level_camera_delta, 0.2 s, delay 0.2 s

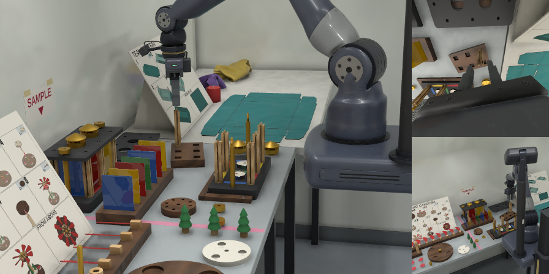R -96 464 1837, 1 100 -1, -4 1 100, 33. Base. Camera 620, -1 30 95, 100 3 0

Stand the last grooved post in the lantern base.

R499503500500500500500 B500500500
